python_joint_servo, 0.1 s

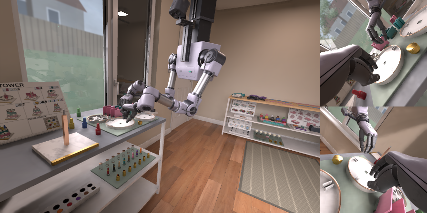R joints 5 -5 113 39 -78 -47, 498 -105 76, 23 29 -93, 58 72 37, 15, tips 15 32 124, 22 62 125, 5 62 125, -11 41 66, -27 38 60. L joints 16 -6 99 48 -84 -74, 541 64 76, 32 -31 -89, -15 91 -38, 15, tips 15 -32 124, 22 -62 125, 5 -62 125, -11 -40 66, -27 -38 60. Torso joints 488. Base. Camera 780 924 390, -46 -85 -24, -88 46 8
right.servo_j([0.079, -0.089, 1.975, 0.680, -1.358, -0.819])
right.gripper.move(0.015)
right.move_thumb(0.015, 0.032, 0.124)
right.move_index(0.022, 0.062, 0.125)
right.move_middle(0.005, 0.062, 0.125)
right.move_ring(-0.011, 0.041, 0.066)
right.move_little(-0.027, 0.038, 0.060)
left.servo_j([0.281, -0.107, 1.721, 0.833, -1.474, -1.287])
left.gripper.move(0.015)
left.move_thumb(0.015, -0.032, 0.124)
left.move_index(0.022, -0.062, 0.125)
left.move_middle(0.005, -0.062, 0.125)
left.move_ring(-0.011, -0.040, 0.066)
left.move_little(-0.027, -0.038, 0.060)
torso.move(0.488)
base.move(0.000, 0.000, 0.000)

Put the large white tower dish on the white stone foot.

right.servo_j([0.070, -0.079, 1.931, 0.702, -1.318, -0.851])
right.move_thumb(0.015, 0.031, 0.124)
right.move_index(0.022, 0.061, 0.125)
left.servo_j([0.269, -0.102, 1.683, 0.843, -1.441, -1.324])
